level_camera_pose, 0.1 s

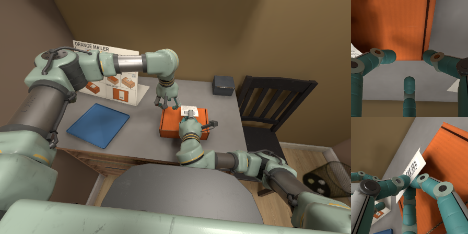R 62 470 370, 6 34 94, -2 94 -34, 0, tips 0 -7 145, 4 3 146, -5 3 146. L -32 477 447, 1 99 15, -90 7 -43, 43, tips 0 29 147, 25 -15 146, -26 -15 146. Base. Head 5 52. Camera 613, 0 79 61, 100 0 0
R516618342506534594498594466000t500500500i500500500m500500500 L492619362501599515410507457043t500500500i500500500m500500500 B500500500 E500500

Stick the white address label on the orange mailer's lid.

R515622342507534594498594466047t500529477i463478460m535479461 L504621364501599515410507457043 E501500
